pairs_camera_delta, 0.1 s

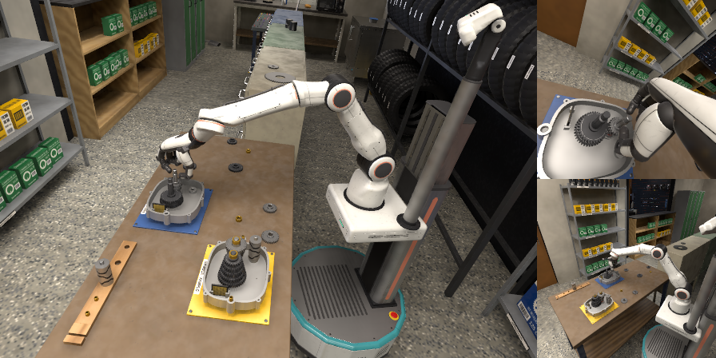R -340 -14 1228, -14 80 58, -87 -38 31, 19, tips 24 37 155, 24 94 157, 9 63 94, -14 59 83, -31 57 76. Base. Camera 839, 10 -82 -57

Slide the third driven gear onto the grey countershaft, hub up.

position x=+10 y=-26 z=-9 rotation rx=+0.2 ry=-1.0 rz=-0.8 grip=+3 thumb thumb_x=+0 thumb_y=-1 thumb_z=-1 index index_x=+0 index_y=+3 index_z=+0 middle middle_x=+0 middle_y=+0 middle_z=+8 ring ring_x=+0 ring_y=-1 ring_z=+7 little little_x=+1 little_y=-1 little_z=+6 | base forward=+0 left=+0 turn_left=+0.0
